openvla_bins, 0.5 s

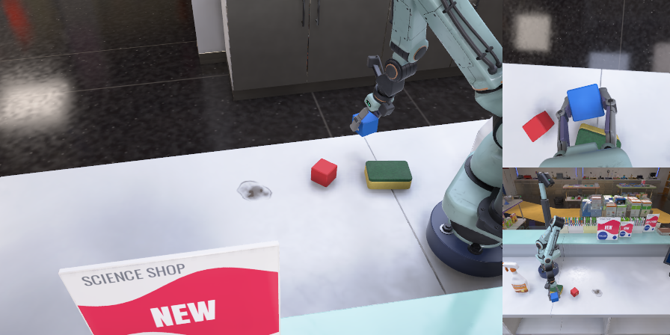R 268 -108 1063, -13 45 89, 90 -32 29, 43. Camera 721, -5 -75 -66

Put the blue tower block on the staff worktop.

35 148 111 117 80 86 92
